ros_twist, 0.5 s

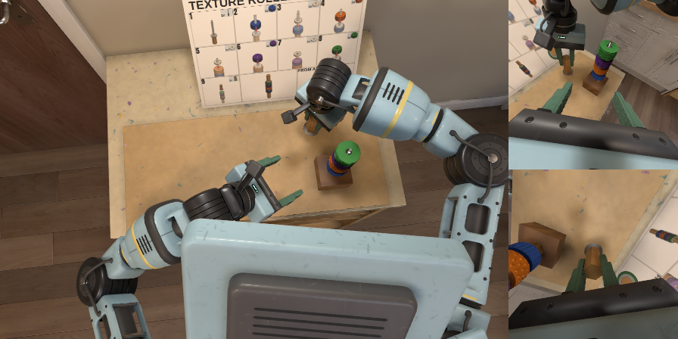R 596 -243 111, 0 -1 -100, 91 41 0, 25. L 465 -111 218, 18 -80 -57, -98 -22 -1, 75. Base. Camera 312 7 1030, 23 -7 -97, -33 -95 0

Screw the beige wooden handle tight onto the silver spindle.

right_twist: {linear: {x: -0.002, y: -0.001, z: 0.236}, angular: {x: 0.00, y: 0.01, z: 1.09}}
right_gripper: {position: 0.000}
left_twist: {linear: {x: 0.000, y: 0.000, z: 0.000}, angular: {x: 0.00, y: 0.00, z: 0.00}}
left_gripper: {position: 0.075}
cmd_vel: {linear: {x: 0.000, y: 0.000}, angular: {z: 0.000}}
